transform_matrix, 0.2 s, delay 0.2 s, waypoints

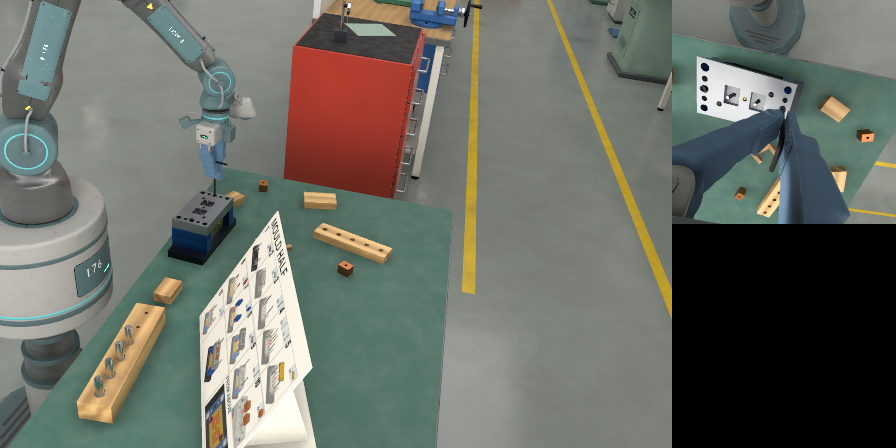R 372 220 153, 0 -1 -100, 6 100 -1, 4. Base. Camera 906 -1093 924, -14 83 -53, 97 23 11
matrix: -0.998 0.064 -0.001 0.372 0.064 0.998 -0.013 0.220 0.000 -0.013 -1.000 0.153; gripper: 0.004
base: 0.000 0.000 0.000

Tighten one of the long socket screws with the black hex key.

matrix: -0.999 0.046 -0.005 0.372 0.046 0.999 -0.017 0.220 0.004 -0.017 -1.000 0.149; gripper: 0.000
